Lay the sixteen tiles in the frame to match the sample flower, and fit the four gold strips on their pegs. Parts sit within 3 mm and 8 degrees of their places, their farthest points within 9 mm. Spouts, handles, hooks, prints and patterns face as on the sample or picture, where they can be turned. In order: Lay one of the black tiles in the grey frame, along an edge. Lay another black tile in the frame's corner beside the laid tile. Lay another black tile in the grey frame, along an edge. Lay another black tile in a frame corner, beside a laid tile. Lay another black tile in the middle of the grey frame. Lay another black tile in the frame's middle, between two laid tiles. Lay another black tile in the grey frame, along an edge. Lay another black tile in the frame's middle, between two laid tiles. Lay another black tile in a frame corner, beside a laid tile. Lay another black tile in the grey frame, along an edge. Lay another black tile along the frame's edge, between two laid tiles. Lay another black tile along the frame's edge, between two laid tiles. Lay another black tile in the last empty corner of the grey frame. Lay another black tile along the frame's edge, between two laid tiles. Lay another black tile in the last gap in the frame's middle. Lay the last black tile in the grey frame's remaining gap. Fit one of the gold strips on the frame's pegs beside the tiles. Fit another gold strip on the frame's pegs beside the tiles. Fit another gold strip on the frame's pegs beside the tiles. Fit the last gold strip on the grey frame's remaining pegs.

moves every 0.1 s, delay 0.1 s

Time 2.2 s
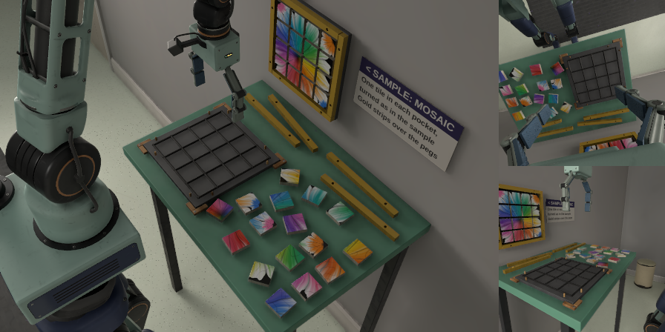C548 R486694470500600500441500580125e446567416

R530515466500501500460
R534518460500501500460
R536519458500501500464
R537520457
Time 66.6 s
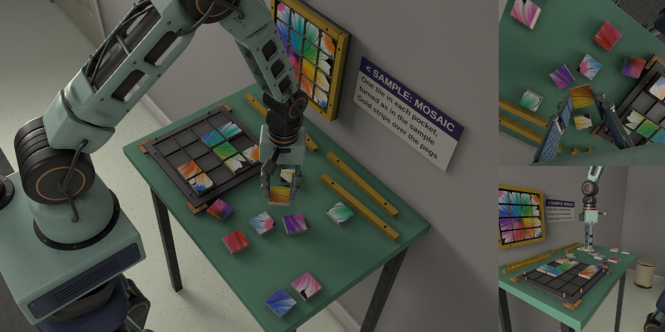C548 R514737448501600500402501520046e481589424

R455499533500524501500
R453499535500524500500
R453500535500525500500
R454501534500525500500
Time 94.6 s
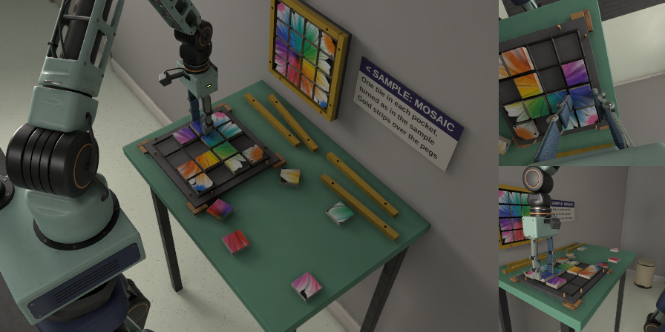C548 R470743508500600500441500581046e444602463

hold
R500500500500499500510
R500500500500499500508
hold
hold
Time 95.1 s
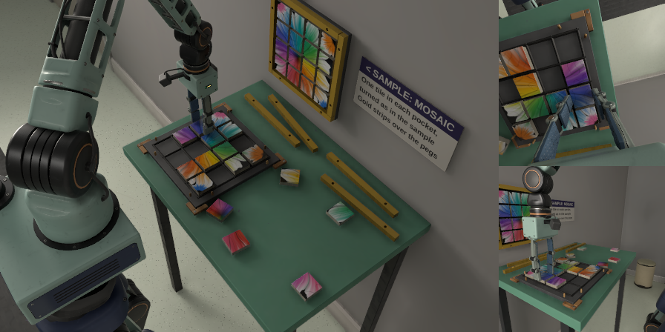C548 R470743508500600500440500580054e444602463

hold
R500496500
R501492499500501500500
R505489496500502500500
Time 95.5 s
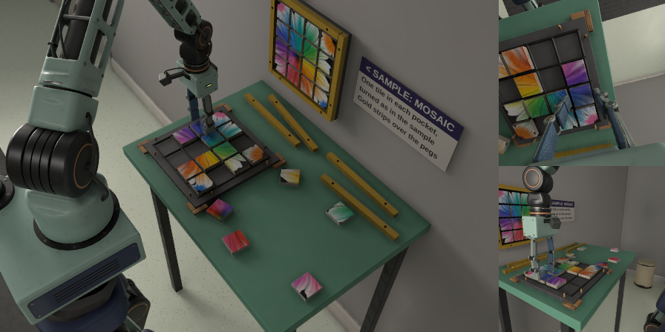C548 R470741508500600500441500580054e444600463

R511488492500504500500
R521489486500508500500
R529491479500512500500
R538494473500515500500
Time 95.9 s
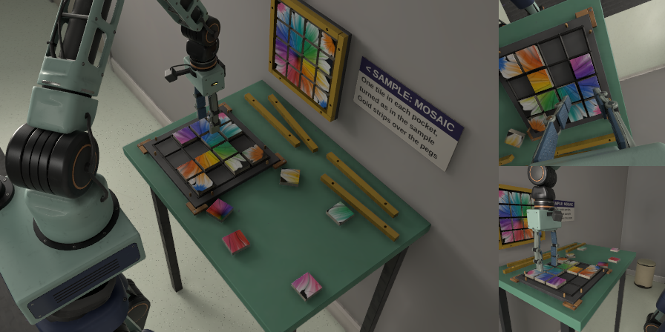C548 R478737502500600501450500587054e447596459

R544497469500517500500
R547499468500518500500
R546500467499518500500
R546500467499518500500
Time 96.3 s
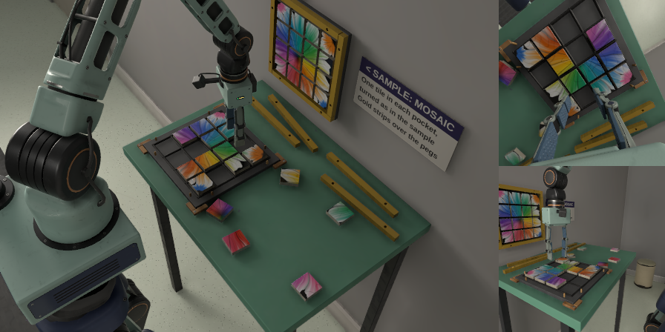C548 R500736485500600500478500598054e458595453

R546500468500518500500
R546501467500518500500
R545502468500517500500
R538505473500515500500
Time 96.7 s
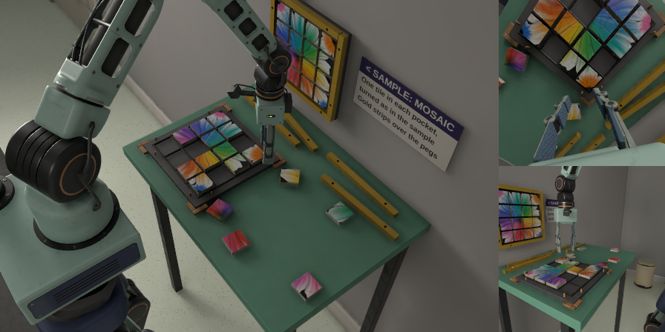C548 R518736473500600500502500600054e469598448

R529508480500511499500
R519512486499508499500
R511514493
R505510497500502500500
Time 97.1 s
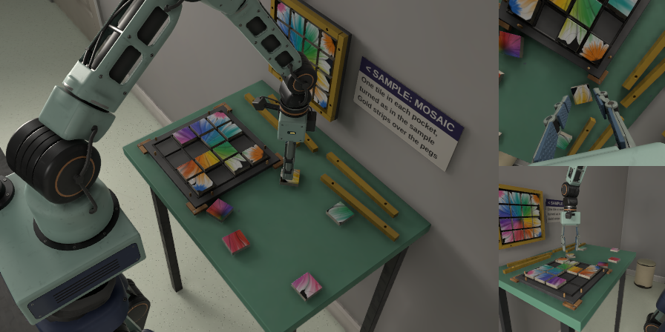C548 R527742466500600500514500599054e476603447

hold
hold
R499500501
hold
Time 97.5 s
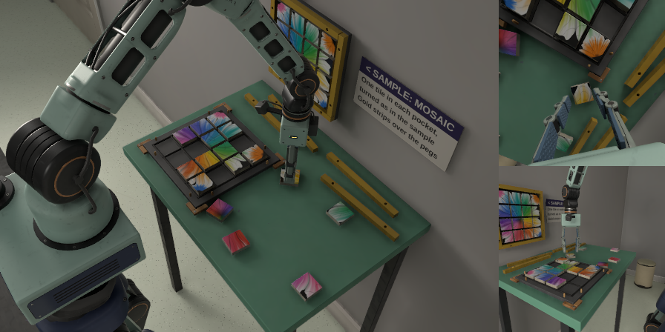C548 R527742466500600500515500599054e477603447

hold
hold
R500506500
R500512501500499499500
R500513501
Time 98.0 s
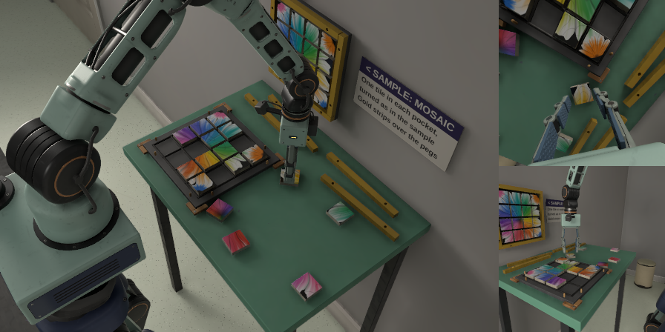C548 R527744466500600500515500599054e477605447

R500508500500500500500
R500504500
hold
hold
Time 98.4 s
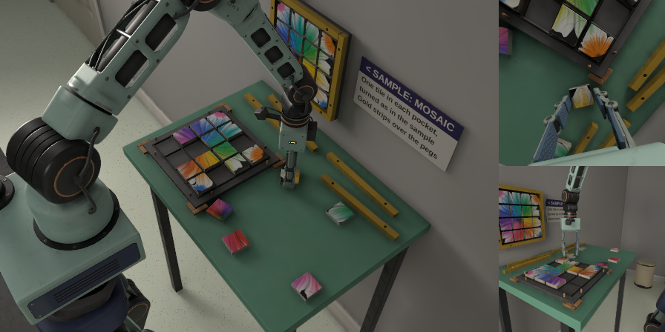C548 R527747466500600500514500599054e478606448

hold
R500500500500500500460
R500500500500500500460
R500500500500500500460
R500500500500500500460
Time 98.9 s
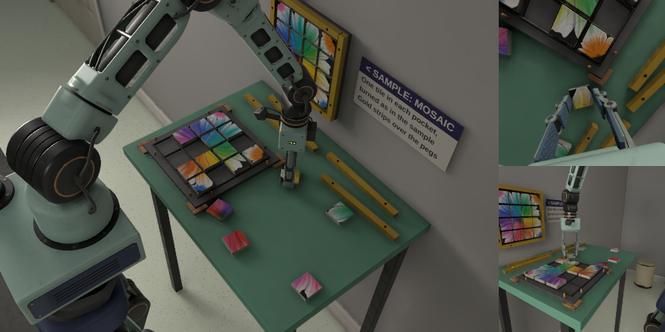C548 R527747466501600500514500599046e478606448

R500500500500500500490
R500500499500500500490
R500497499500500500490
R500492500
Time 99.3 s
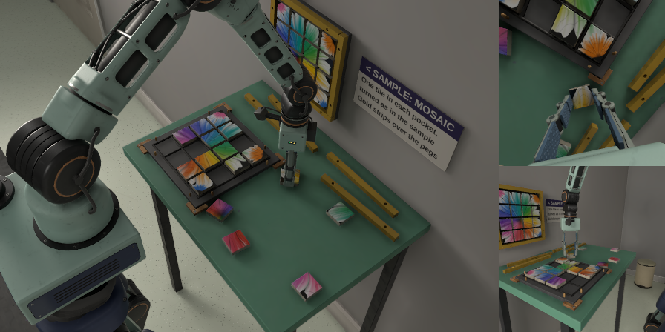C548 R527747466500600500514500599046e478606448

R499486500500498500500
R496482500500494500500
R492482500500487500500
R486485500499478500500e490485495
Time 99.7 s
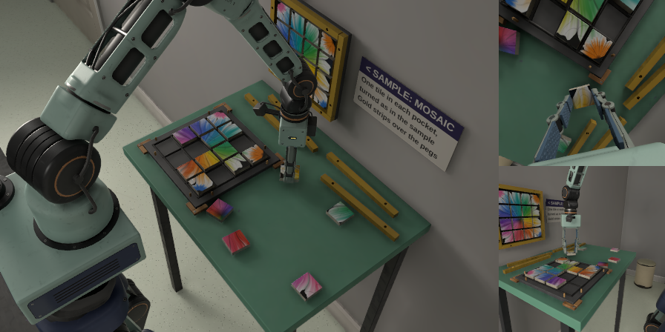C548 R526741466501600500508500600046e475600445

R480490500499470500500e491486494
R476494501500464500500e494486492
R475496500500462501500
R474498499500461501500
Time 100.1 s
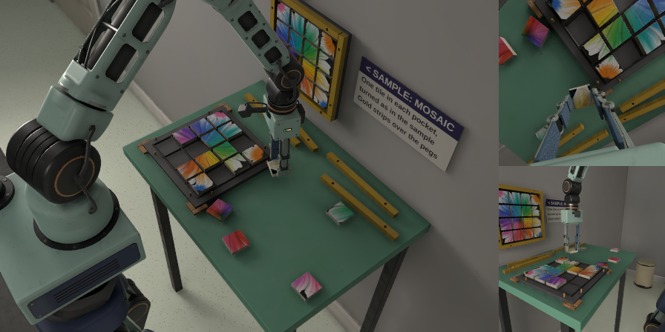C548 R517737466501600500461500592046e472594442

R474500499500460501500
R474500500500460500500
R474500500500461500500
R474500500499460501500
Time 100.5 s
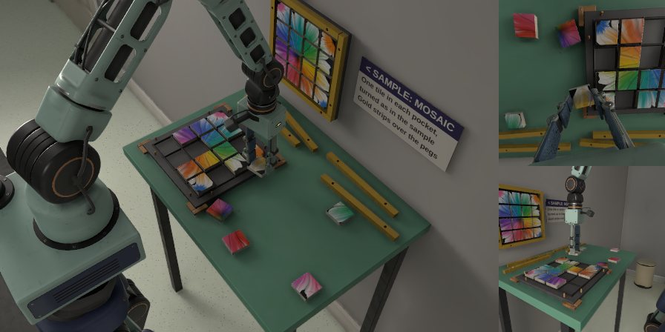C548 R506737466501600500416500554046e471590438

R475500499499460501500
R474500500500461501500
R474499500501461500500
R474500500500460500500
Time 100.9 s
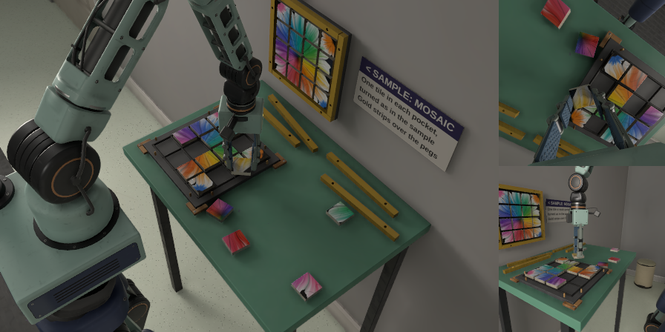C548 R494737467500600500400500496046e470588436

R477502500500464500500
R481503500500471501500
R486504500500479501500
R492505500500487500500
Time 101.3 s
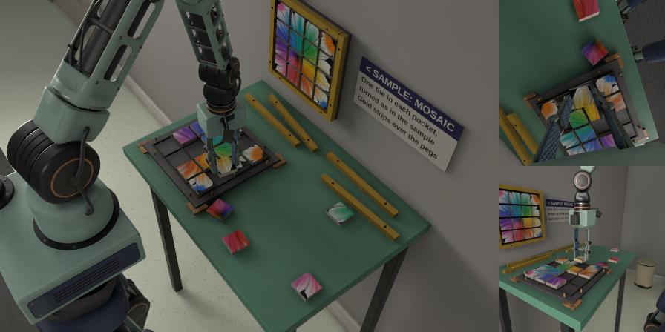C548 R485738467500600500414500448046e469587436

R496505500500494500500
hold
R500501500
R500500500500500500500
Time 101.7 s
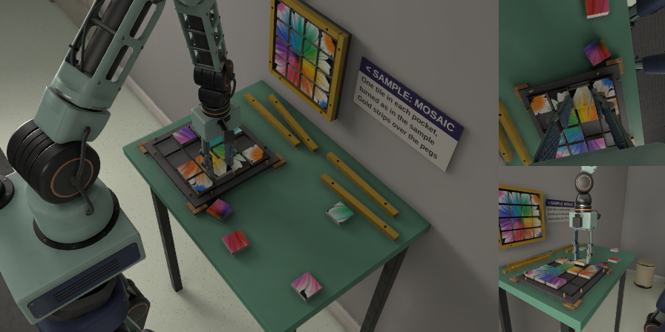C548 R483740467500600500419500441046e470588437

hold
R500500499
hold
R500500500
hold
R500501500
R500504499500500499500
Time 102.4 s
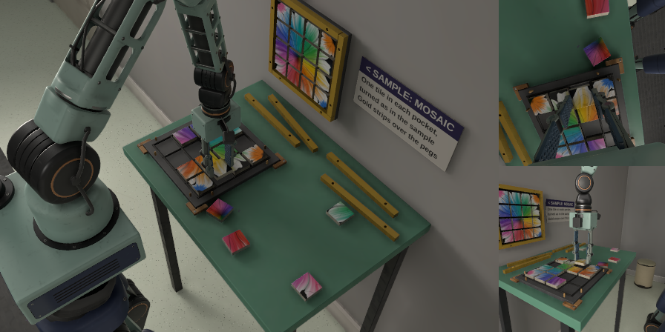C548 R483740467500600500419500441046e470588437

R500506499
R499507500500500499500
R500506500
R500503500
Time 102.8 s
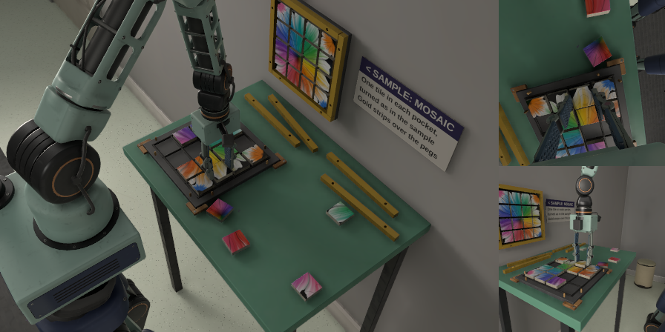C548 R483742466501600500419501441046e469590440

R500501500
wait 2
R500500500
hold
R500500500500500500510
R500500500500500500508
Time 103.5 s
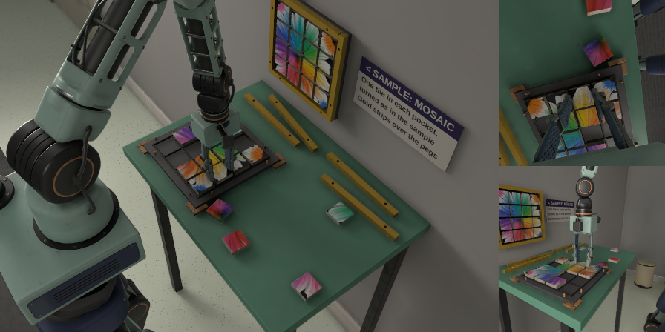C548 R483743466502600500419501441046e469590440

hold
hold
R500498500
R500494500
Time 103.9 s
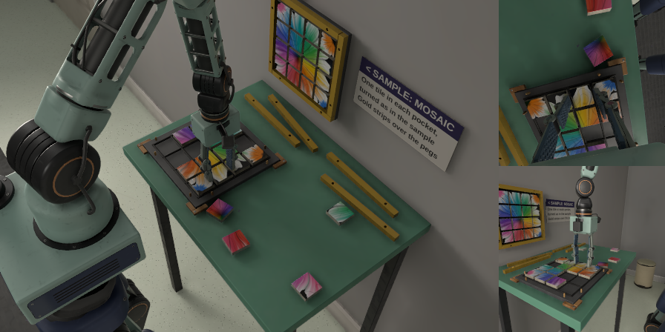C548 R483743466502600500419501441054e469590440

R501490497
R505488492
R511489483
R518490472
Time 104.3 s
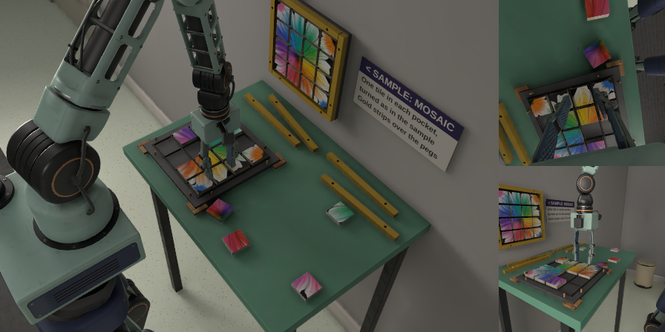C548 R486738463502600500419501441054e470586435

R525493462
R530496455
R533498450
R534499449
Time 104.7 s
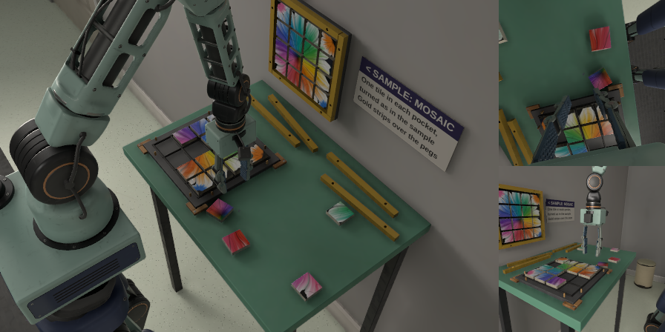C548 R498736444501600500419501441054e477584420

R533500449
R533500448
R533500448
R533500450500499501500
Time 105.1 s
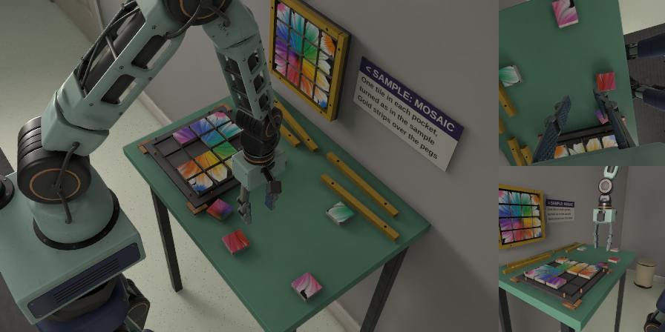C548 R510736424501600500419501441054e485585401

R533501450
R534502448
R530504454
R526506461e507510478
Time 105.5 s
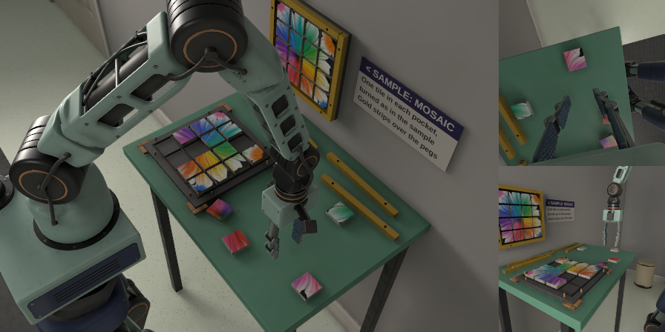C548 R524737401500600500420500440054e490589382

R518509474e507510489
R510513485e509511494
R505512492e508509498
R502507497e504505501
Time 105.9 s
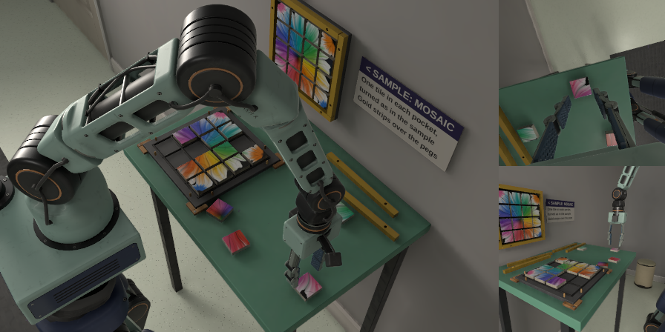C548 R531741391500600500420500440054e493594377

Re500501502
hold
hold
hold
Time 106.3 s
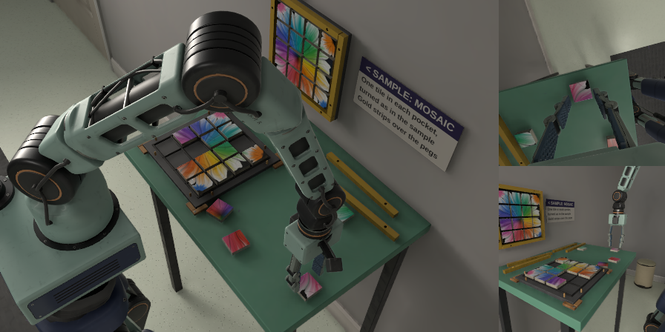C548 R531742391500600500420500440054e493594378

R500507500
R500513500499500500500
R500513500
R500509500
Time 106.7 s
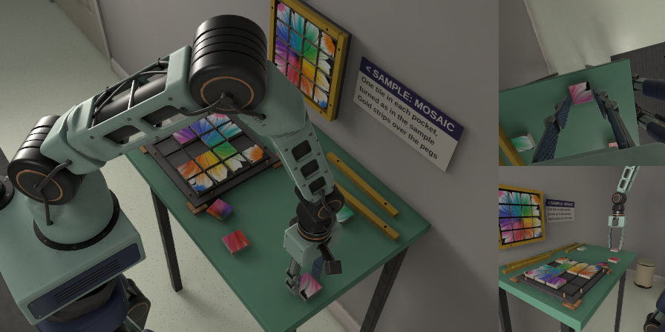C548 R531746391500600499420499440054e496597379

R500505500
hold
hold
hold
R499500500500500500460
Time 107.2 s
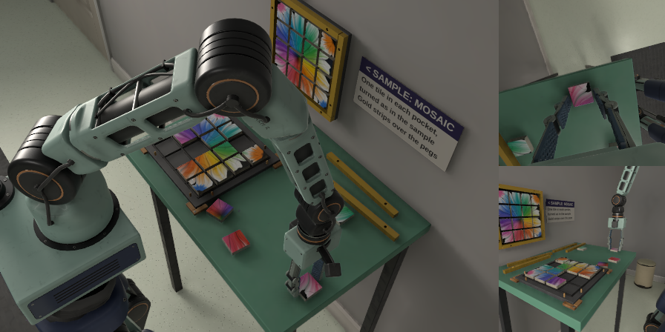C548 R531747391500600499420500440054e497598380

R499500500500500500460
R500500500500500500460
R500500500500500500490
R500500500500500500490
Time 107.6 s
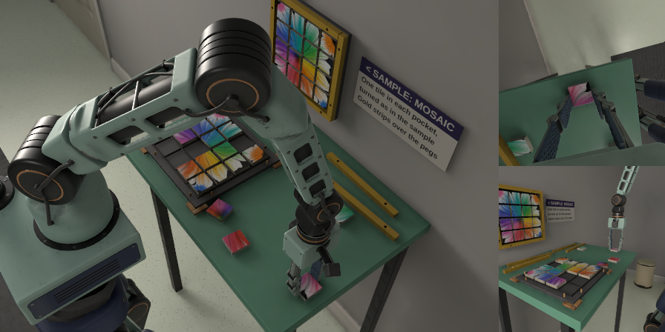C548 R531748391500600499420500440046e496598380

R500500500500500500490
R500497500
R500492500
R498486503500502500500
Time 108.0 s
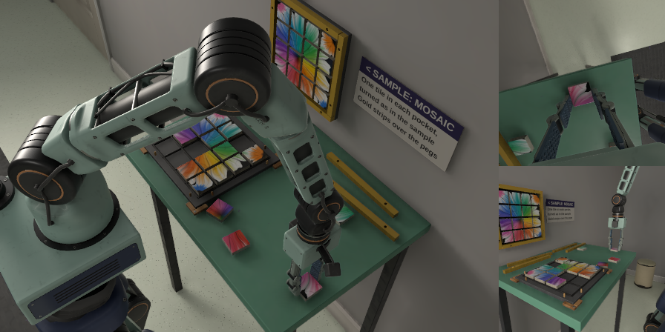C548 R531746391500600499420500440046e496597379

R494482508500504500500
R487482516500507500500
R479485526500511500500
R471490535500515500500
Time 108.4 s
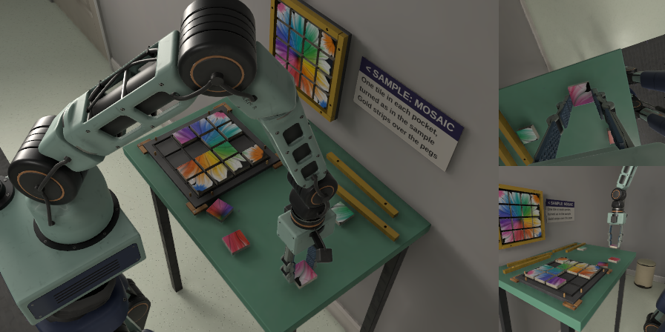C548 R526739397501600499414500449046e490589385

R465494542500519500500
R462497546500521500500
R461498547500521501500
R461499547500521501500
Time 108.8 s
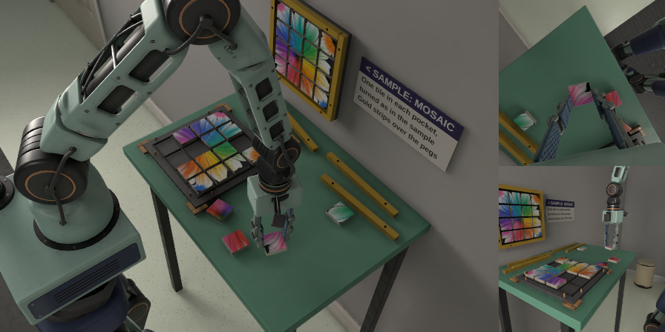C548 R510737417501600499403501477046e483584404

R461500547500521501500
R461500547501521500500
R461500547501521500500
R460500547500521500500
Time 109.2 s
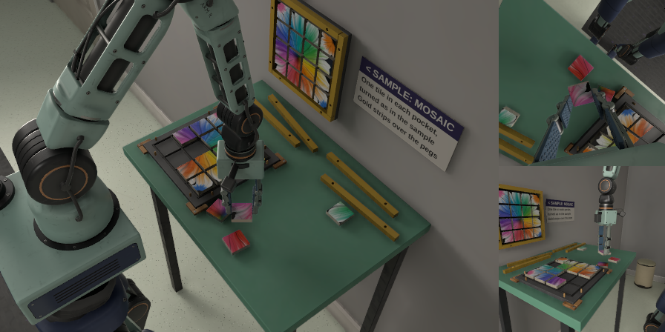C548 R493737438501600500400501509046e473583424

R461500547500521501500
R461500547501521501500
R461500547501521500500
R460500548501521500500
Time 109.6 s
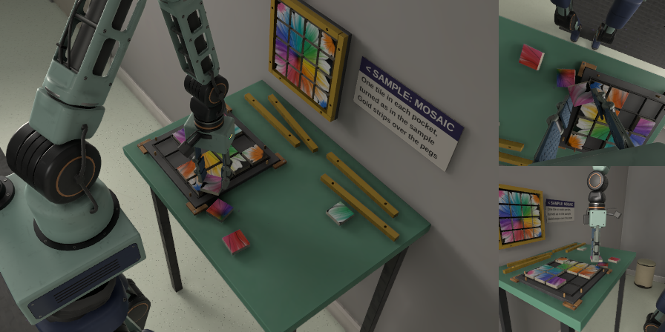C548 R476737459501600500409501541046e458584440

R461499548501521500500
R462499547500521501500
R460500548500521501500
R464502543501519500500
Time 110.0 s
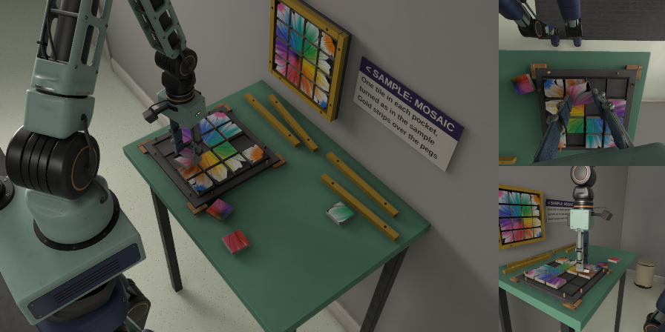C548 R459737480500600499426500568046e440587452

R471503534501516500500
R480504524501512500500
R488506515501507500500
R494505507
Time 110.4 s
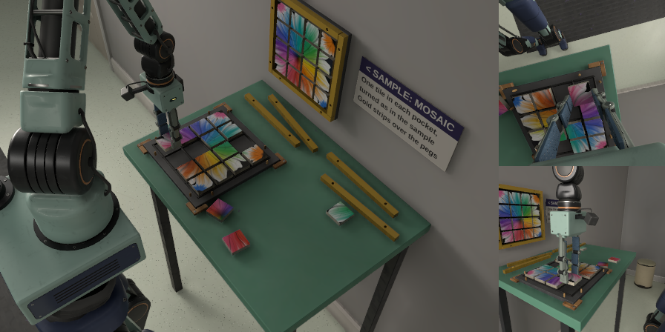C548 R449740492501600500440500580046e429591457

R498502502
R500500501500500500500
hold
hold
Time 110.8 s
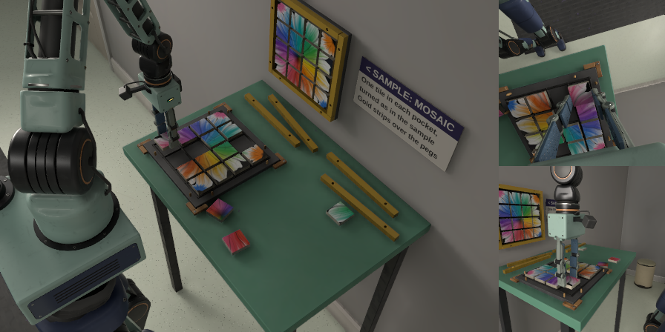C548 R449740493501600500440500580046e429592458

hold
R501503500501500500500
R501507500
R501509500501500500500
R500509501
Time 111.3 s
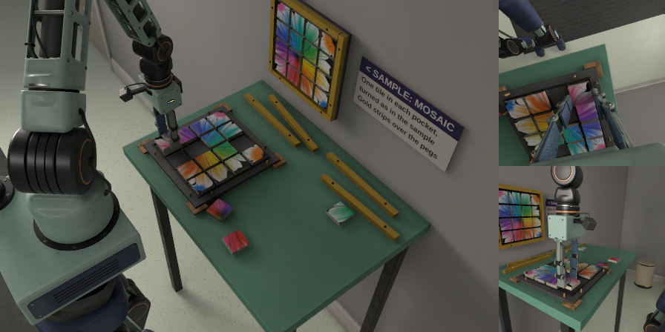C548 R450742493501600501440499580046e431593459

R500507500
R500504500
hold
hold
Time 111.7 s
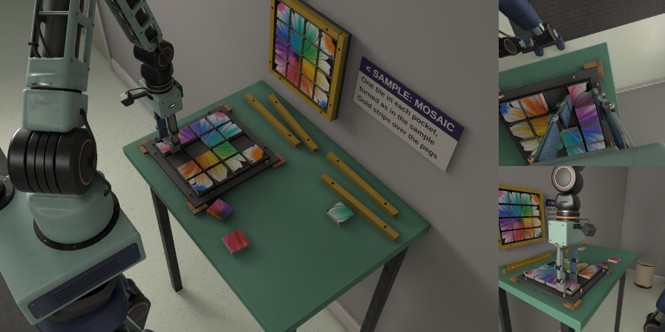C548 R450744493501600502440499580046e431594460

R500501500500500500510
R500501500500501500508
hold
hold
